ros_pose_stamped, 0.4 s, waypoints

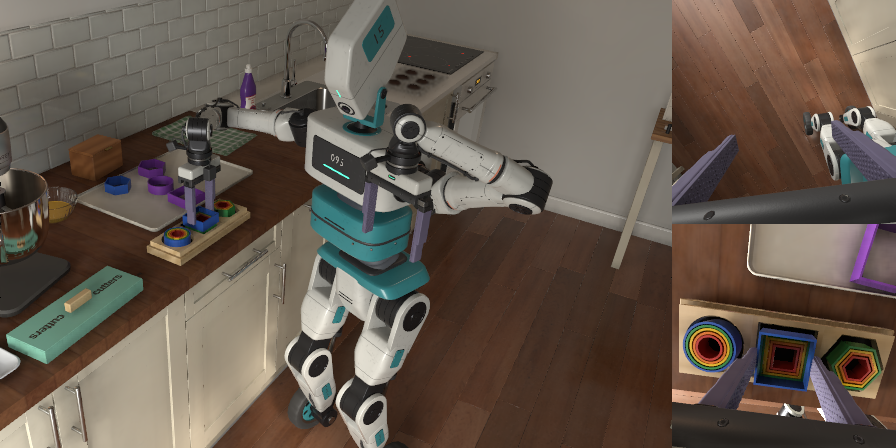R 362 -317 68, 0 0 -100, -94 -35 0, 71. L 320 360 311, 0 0 -100, 0 -100 0, 128. Base. Camera 1234 1130 1017, -61 -62 -50, -74 66 8
right_pose: {position: {x: 0.3616, y: -0.3175, z: 0.0678}, orientation: {x: 0.820, y: -0.572, z: -0.002, w: 0.000}}
right_gripper: {position: 0.0708}
left_pose: {position: {x: 0.3201, y: 0.3605, z: 0.3106}, orientation: {x: -1.000, y: 0.000, z: 0.000, w: 0.000}}
left_gripper: {position: 0.1280}
base: {forward: 0.0000, left: 0.0000, turn_left: 0.000}

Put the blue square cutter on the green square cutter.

right_pose: {position: {x: 0.3616, y: -0.3175, z: 0.0578}, orientation: {x: 0.823, y: -0.568, z: 0.001, w: -0.002}}
right_gripper: {position: 0.0620}
left_pose: {position: {x: 0.3192, y: 0.3606, z: 0.3109}, orientation: {x: -1.000, y: 0.000, z: 0.000, w: 0.000}}
